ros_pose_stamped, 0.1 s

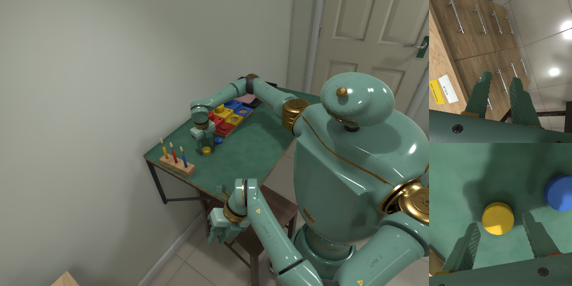R 366 -507 992, 0 0 -100, -96 -27 0, 55. L 516 7 1068, 50 -6 -86, -86 11 -50, 25. Base. Camera 590 390 1782, -22 -73 -65, -92 38 -12
right_pose: {position: {x: 0.3663, y: -0.5070, z: 0.9915}, orientation: {x: 0.798, y: -0.603, z: -0.001, w: 0.002}}
right_gripper: {position: 0.0554}
left_pose: {position: {x: 0.5159, y: 0.0065, z: 1.0684}, orientation: {x: -0.638, y: 0.724, z: -0.195, w: 0.172}}
left_gripper: {position: 0.0255}
base: {forward: 0.0000, left: 0.0000, turn_left: 0.000}

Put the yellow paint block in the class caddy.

right_pose: {position: {x: 0.3687, y: -0.5054, z: 0.9882}, orientation: {x: 0.798, y: -0.603, z: 0.000, w: 0.000}}
left_pose: {position: {x: 0.5157, y: 0.0064, z: 1.0685}, orientation: {x: -0.638, y: 0.725, z: -0.195, w: 0.172}}
base: {forward: 0.0001, left: 0.0000, turn_left: 0.000}
